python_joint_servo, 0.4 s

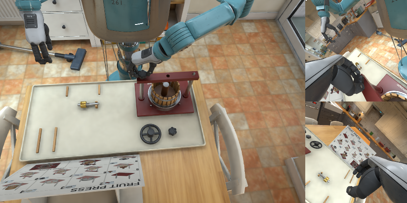R joints 103 69 -75 131 75 -88 61, 423 -269 290, 0 0 -100, 100 0 0, 39, tips 15 20 124, 22 74 126, 4 73 125. L joints 101 30 -95 91 120 -59 -43, 458 39 209, 1 1 -100, 11 99 1, 26, tips 14 -25 124, 22 -66 126, 4 -67 125. Torso joints 378. Base. Camera 932 -12 860, -47 10 -88, 10 99 6
right.servo_j([1.790, 1.205, -1.307, 2.284, 1.300, -1.530, 1.064])
right.gripper.move(0.039)
right.move_thumb(0.015, 0.020, 0.124)
right.move_index(0.022, 0.074, 0.126)
right.move_middle(0.004, 0.073, 0.125)
left.servo_j([1.770, 0.528, -1.657, 1.590, 2.086, -1.037, -0.750])
left.gripper.move(0.026)
left.move_thumb(0.014, -0.025, 0.124)
left.move_index(0.022, -0.066, 0.126)
left.move_middle(0.004, -0.067, 0.125)
torso.move(0.378)
base.move(0.000, 0.000, 0.000)

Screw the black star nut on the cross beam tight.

right.servo_j([1.791, 1.205, -1.307, 2.282, 1.302, -1.531, 1.063])
right.move_thumb(0.015, 0.019, 0.124)
right.move_index(0.021, 0.074, 0.126)
left.servo_j([1.687, 0.180, -1.547, 1.012, 2.224, -1.736, -1.716])
left.gripper.move(0.011)
left.move_thumb(0.016, -0.048, 0.117)
left.move_index(0.020, -0.048, 0.120)
left.move_middle(0.004, -0.057, 0.122)
